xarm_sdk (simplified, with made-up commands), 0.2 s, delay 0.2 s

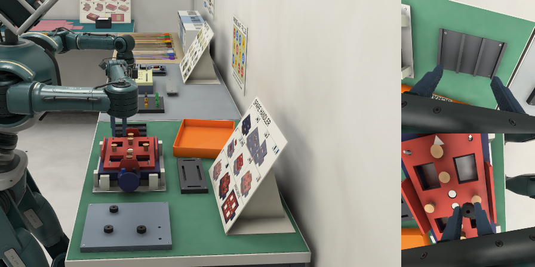R 333 40 124, 0 -1 -100, -100 -4 0, 22. L 349 386 140, 2 0 -100, 2 100 0, 86. Base. Camera 427 -1732 763, 9 94 -34, 100 -9 2
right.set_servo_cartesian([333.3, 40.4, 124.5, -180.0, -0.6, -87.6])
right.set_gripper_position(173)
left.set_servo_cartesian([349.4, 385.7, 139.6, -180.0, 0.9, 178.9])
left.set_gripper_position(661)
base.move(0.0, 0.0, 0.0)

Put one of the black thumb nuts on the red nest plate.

right.set_servo_cartesian([314.1, 130.9, 110.9, -180.1, -0.4, -81.1])
right.set_gripper_position(2)
left.set_servo_cartesian([348.9, 385.8, 138.4, -179.9, 0.8, 178.9])
base.move(-0.1, -0.1, 0.0)
